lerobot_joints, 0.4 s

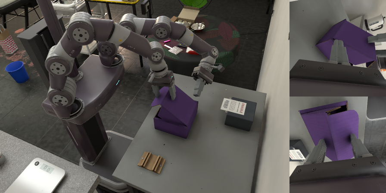R joints -30 17 16 93 -6 46 -57, 443 16 160, 15 1 -99, -99 -1 -15, 65. L joints 16 50 31 47 -118 -87 -83, 557 126 105, -1 -92 -39, -66 -29 69, 0. Torso joints 675. Base. Camera 726 -637 868, -36 61 -70, 90 42 -10
{"right_j1.pos": -30.3, "right_j2.pos": 17.1, "right_j3.pos": 16.3, "right_j4.pos": 92.8, "right_j5.pos": -5.5, "right_j6.pos": 46.2, "right_j7.pos": -56.8, "right_grip.pos": 69, "left_j1.pos": 15.9, "left_j2.pos": 50.4, "left_j3.pos": 31.5, "left_j4.pos": 47.2, "left_j5.pos": -117.8, "left_j6.pos": -87.3, "left_j7.pos": -82.9, "left_grip.pos": 0, "t1.pos": 675.0, "forward.pos": 0.0, "left.pos": 0.0, "turn_left.pos": 0.0}

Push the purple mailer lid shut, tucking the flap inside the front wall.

{"right_j1.pos": -30.1, "right_j2.pos": 17.3, "right_j3.pos": 16.3, "right_j4.pos": 92.6, "right_j5.pos": -5.5, "right_j6.pos": 46.2, "right_j7.pos": -57.0, "right_grip.pos": 69, "left_j1.pos": 4.1, "left_j2.pos": 62.2, "left_j3.pos": 18.9, "left_j4.pos": 35.7, "left_j5.pos": -133.0, "left_j6.pos": -79.4, "left_j7.pos": -60.7, "left_grip.pos": 5, "t1.pos": 674.8, "forward.pos": 0.1, "left.pos": 0.0, "turn_left.pos": 0.0}
